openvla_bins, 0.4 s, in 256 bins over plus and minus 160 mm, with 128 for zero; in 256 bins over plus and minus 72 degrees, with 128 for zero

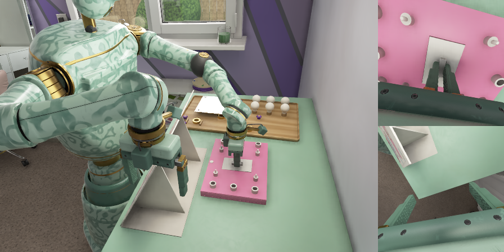R -68 122 594, 7 84 54, 93 14 -34, 110. L 173 129 1000, 10 82 56, -24 57 -79, 11. Base. Camera 700, -7 -84 -54

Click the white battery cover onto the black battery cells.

128 128 128 128 128 128 255 130 131 131 124 126 131 0 128 128 128
